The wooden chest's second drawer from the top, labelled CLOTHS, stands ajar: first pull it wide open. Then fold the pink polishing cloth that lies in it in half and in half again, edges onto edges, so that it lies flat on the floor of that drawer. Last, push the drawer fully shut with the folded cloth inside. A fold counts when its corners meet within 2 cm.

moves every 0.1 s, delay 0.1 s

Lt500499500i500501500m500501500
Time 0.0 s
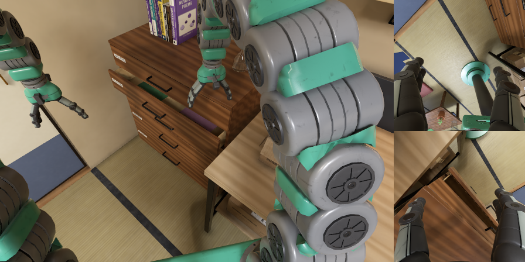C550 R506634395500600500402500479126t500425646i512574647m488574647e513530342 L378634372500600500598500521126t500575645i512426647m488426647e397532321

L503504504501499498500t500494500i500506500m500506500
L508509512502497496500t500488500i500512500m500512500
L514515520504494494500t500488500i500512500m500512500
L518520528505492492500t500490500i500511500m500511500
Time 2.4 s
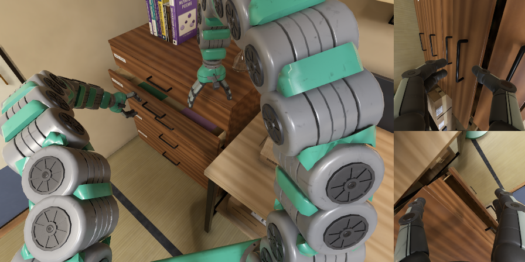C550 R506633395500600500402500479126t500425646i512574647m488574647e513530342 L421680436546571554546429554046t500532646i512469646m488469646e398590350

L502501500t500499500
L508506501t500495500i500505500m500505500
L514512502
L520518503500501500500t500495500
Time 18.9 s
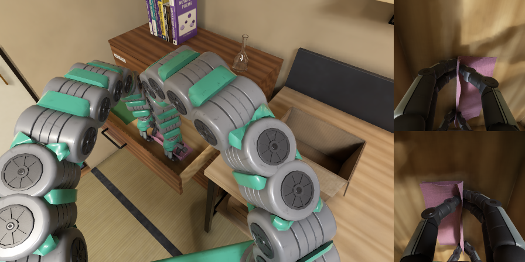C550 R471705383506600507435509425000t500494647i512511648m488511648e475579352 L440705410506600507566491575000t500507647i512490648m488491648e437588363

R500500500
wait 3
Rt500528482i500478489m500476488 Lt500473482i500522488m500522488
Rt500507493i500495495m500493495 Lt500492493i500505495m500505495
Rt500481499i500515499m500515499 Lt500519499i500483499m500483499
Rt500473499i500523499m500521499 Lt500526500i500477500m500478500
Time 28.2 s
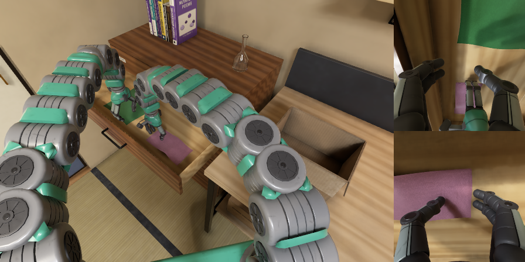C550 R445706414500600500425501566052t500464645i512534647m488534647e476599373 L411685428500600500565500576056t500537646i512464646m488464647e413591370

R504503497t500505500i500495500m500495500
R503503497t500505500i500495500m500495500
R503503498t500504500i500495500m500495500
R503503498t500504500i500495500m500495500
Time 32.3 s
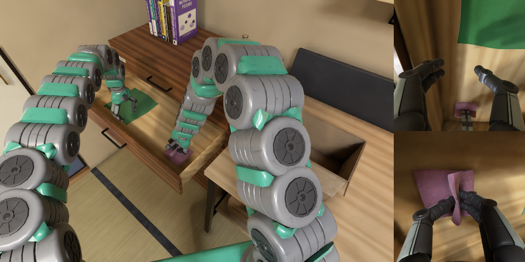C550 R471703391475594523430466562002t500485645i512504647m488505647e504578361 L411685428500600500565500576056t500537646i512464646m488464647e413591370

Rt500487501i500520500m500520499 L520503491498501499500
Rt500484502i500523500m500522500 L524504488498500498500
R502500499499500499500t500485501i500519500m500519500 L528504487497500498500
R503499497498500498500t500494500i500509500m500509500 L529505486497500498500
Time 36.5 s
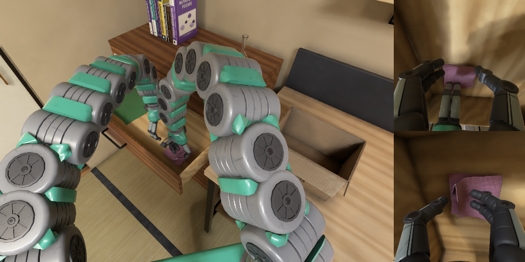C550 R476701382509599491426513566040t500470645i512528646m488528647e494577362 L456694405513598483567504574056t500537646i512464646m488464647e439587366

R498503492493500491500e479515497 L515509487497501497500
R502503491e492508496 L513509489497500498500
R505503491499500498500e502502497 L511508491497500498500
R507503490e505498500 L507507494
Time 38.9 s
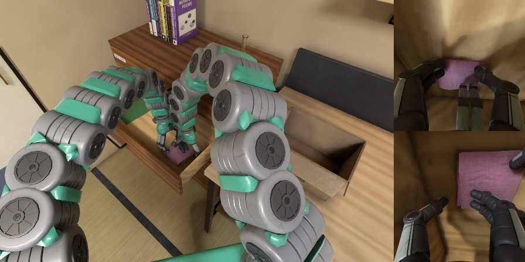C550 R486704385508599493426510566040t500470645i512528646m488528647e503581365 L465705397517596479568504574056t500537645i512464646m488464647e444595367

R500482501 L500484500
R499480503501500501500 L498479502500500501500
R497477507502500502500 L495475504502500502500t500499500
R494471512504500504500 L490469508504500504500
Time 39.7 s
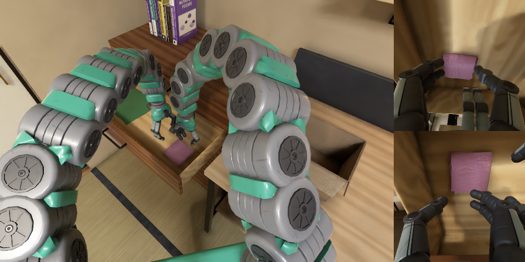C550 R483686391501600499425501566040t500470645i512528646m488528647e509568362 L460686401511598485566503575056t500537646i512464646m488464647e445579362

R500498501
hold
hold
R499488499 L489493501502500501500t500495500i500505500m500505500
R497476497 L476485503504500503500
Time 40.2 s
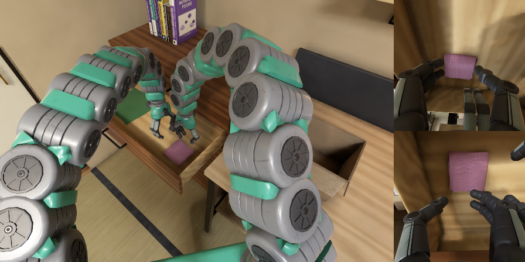C550 R483685392500600500425500566040t500470645i512528646m488528647e510567361 L459685402511598485566504575056t500537646i512464646m488464647e446578362

R496463494e508475486 L463477504506500505500t500495500i500505500m500505500
R496457491500500500500e509471483 L457473503507500506500t500495500i500505500m500505500
R495454485e508467479 L453473498508499506500t500495500i500505500m500505500
R495455479e507467477 L452475491507499505500t500495500i500505500m500505500
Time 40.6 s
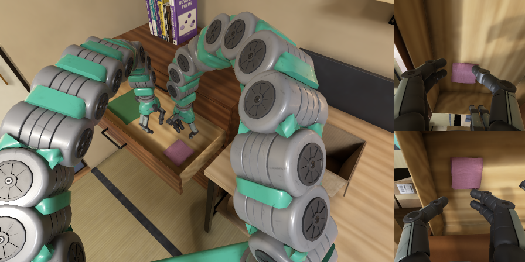C550 R482671389500600500425500566040t500470645i512528646m488528647e513557356 L446677403505600493566502575045t500532646i512469646m488469647e442569357

R495458476 L454481480504500503500t500495500i500505500m500505500
R495461475 L456487471t500495500i500505500m500505500
R497470478 L459491465t500495500i500505500m500505500e484481478
R497479484 L460493461t500495500i500505500m500505500
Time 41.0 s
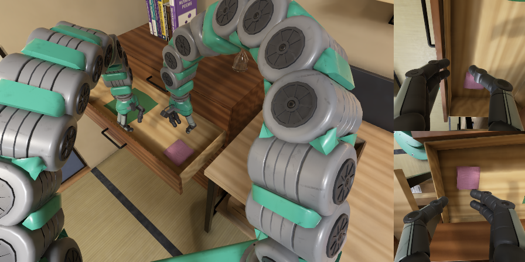C550 R480653380500600501425499566040t500470645i512528646m488528647e516543346 L426669396501600500566499575033t500526646i512475646m488475647e435558348

R498490492 L460496461t500495500i500505500m500505500
R499497497 L464502462500500500500t500495500i500505500m500505500
L475507471504500497500t500495500i500505500m500505500
L487510484510500492500t500495500i500505500m500505500
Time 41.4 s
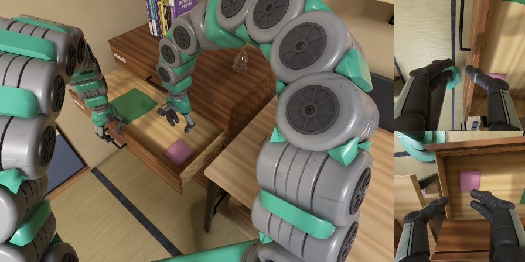C550 R479647376500600500425500566040t500470645i512528646m488528647e517539342 L410667380501600501566499575022t500520646i512481646m488481647e425551339

L495514491512500489500t500495500i500505500m500505500
L499514494513500488500t500495500i500505500m500505500
L501515496514500488500t500495500i500505500m500505500
L502516497515500488500t500495500i500505500m500505500
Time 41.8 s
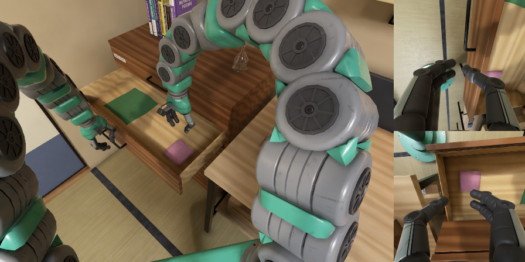C550 R479647376500600500425500566040t500470645i512528646m488528647e517539342 L407672375515597517564477573010t500514646i512486647m488486647e405551331

L503518498515500488500t500495500i500505500m500505500
L504519499515500488500t500495500i500505500m500505500
L505520498514500487500t500496500i500505500m500506500e442550465
L505519499514500487500t500497499i500502499m500503499e448556463
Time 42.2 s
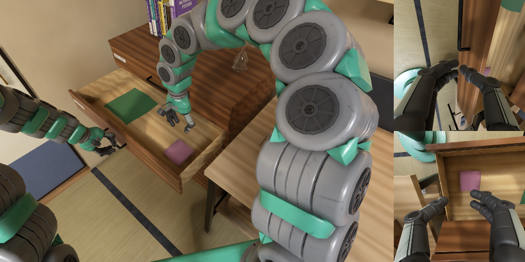C550 R479647376500600500425500566040t500470645i512528646m488528647e517539342 L408679375532587537558451566000t500508646i512492647m488492647e379564318

L504518501515500487500t500489494i500509496m500509496e455562460
L504518502515500488500t500479488i500516492m500516492e463565459
L504517501514500488500t500478487i500517491m500517491e475562464
L505514503513500489500t500486493i500511495m500511495e485552475
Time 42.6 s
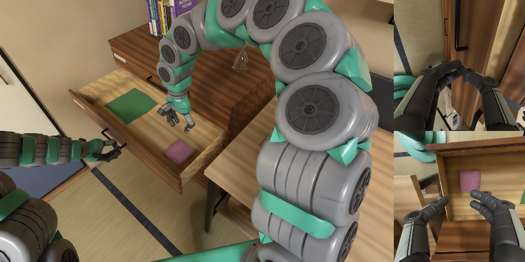C550 R479647376500600500425500566040t500470645i512528646m488528647e517539342 L411687375547571553546429553000t500503644i512496645m488497646e360589303

L508513507509499493500t500493497i500506498m500506498e496535494
L513512512505500497500t500501500i500500501m500501500e506520511
L516509516t500502500i500499500m500499500e512509521
L518507519500500500500t500501500i500499500e516504525
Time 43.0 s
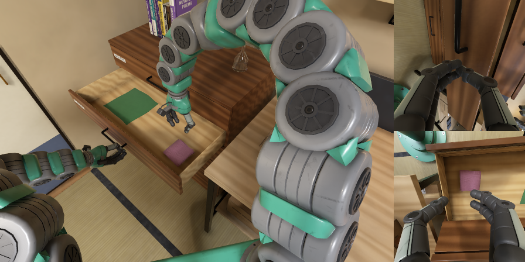C550 R479647376500600500425500566040t500470645i512528646m488528647e517539342 L415692379554558562538418543000t500502644i512496646m488496646e358605299

L521505522e519501528
L523503525e522499531
L529502532t500499500i500506498m500506498e529497539
L534502538t500501501i500504498m500504498e537496546
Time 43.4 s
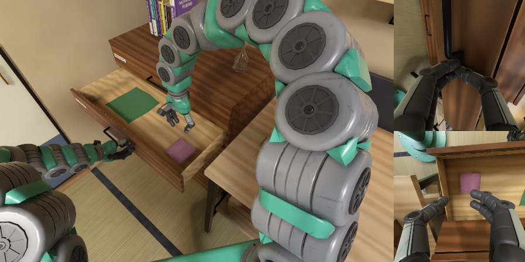C550 R479647376500600500425500566040t500470645i512528646m488528647e517539342 L422694387554558562538418544000t500500642i512493646m488494646e365605310

L537501541m500505499e542494550
L538501541i500504499e545493550
L538501541e546495546
L538500541i500505499e548498540
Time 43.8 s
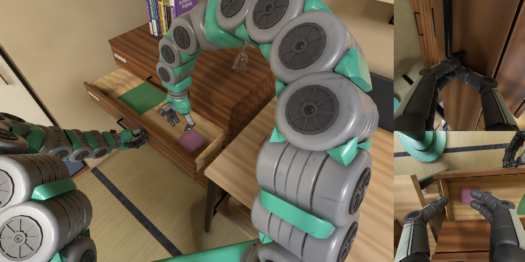C550 R479647376500600500425500566040t500470645i512528646m488528647e517539342 L435695402554558561538419544000t500500642i512494646m488494646e380601329

L538499541t500500501e548501534
L537500541e549503532
L537500541
L537500540
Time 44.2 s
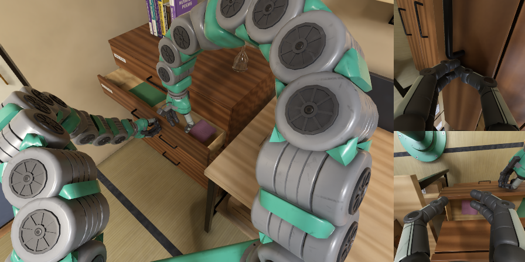C550 R479647376500600500425500566040t500470645i512528646m488528647e516539342 L449695418554558561538419544000t500499642i512494647m488494647e399601345

L535499538m500505498
L531500533
L524500525
L518499518
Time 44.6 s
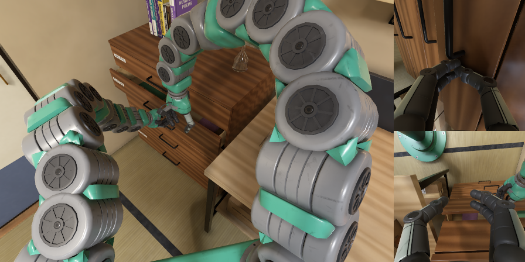C550 R479647376500600500425500566040t500470645i512528646m488528647e517539342 L461695433553558561538419544000t500499642i512494647m488494647e416602356

L515499514
L514499513
L513500512
L513500511
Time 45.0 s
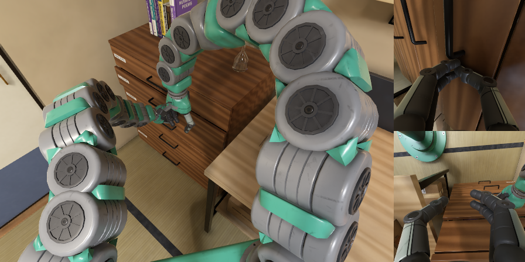C550 R479647376500600500425500566040t500470645i512528646m488528647e517539342 L466695439553558562538419544000t500499642i512494647m488494647e423603359

L510500508
hold
hold
L496496492t500501501i500505498m500505498
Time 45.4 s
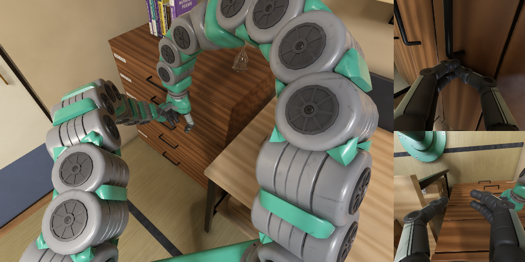C550 R479647376500600500425500566040t500470645i512528646m488528647e517539342 L469695441553558562538419544000t500499642i512493647m488494647e426603361

L486492481t500509502i500498499m500498499
L474489470t500520503i500485501m500485501
R500500500 L468485464t500527502i500481500m500480500
L465484460t500525501i500478500m500478500
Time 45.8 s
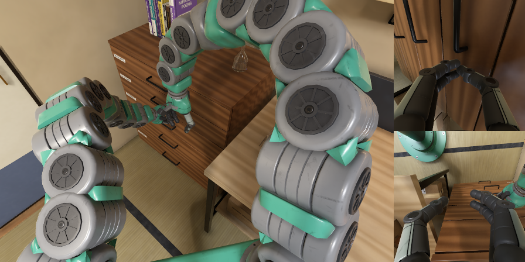C550 R479647376500600500425500566040t500470645i512528646m488528647e517539342 L463692434553558562538418543000t500507644i512491646m488492646e418600356

L465484461t500515500
L472487467i500491500m500492500
L480490477
L489494488
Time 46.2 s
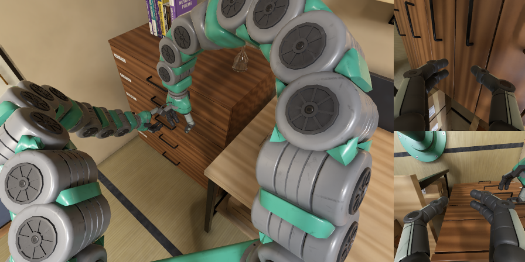C550 R479647376500600500425500566040t500470645i512528646m488528647e517539342 L450686419553557563538418543043t500531646i512471646m488471646e398595342

L495498496
hold
hold
hold
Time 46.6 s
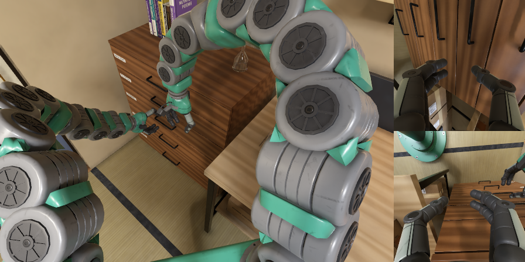C550 R479647376500600500425500566040t500470645i512528646m488528647e517539342 L448685416554558562538418543045t500532646i512470646m488470646e395593339

hold
hold
hold
hold
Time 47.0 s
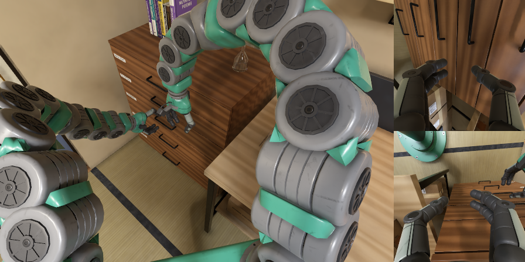C550 R479647376500600500425500566040t500470645i512528646m488528647e517539342 L448685416554558562538418543045t500532646i512470646m488470646e395593339

hold
hold
hold
hold
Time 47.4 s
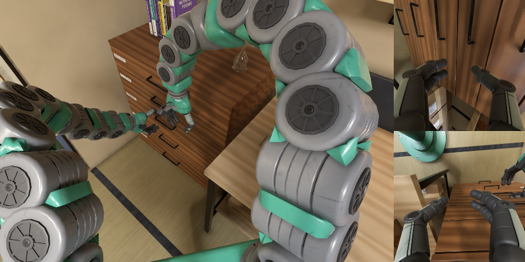C550 R479647376500600500425500566040t500470645i512528646m488528647e517539342 L448685416554558562538418543045t500532646i512470646m488470646e395593339

done
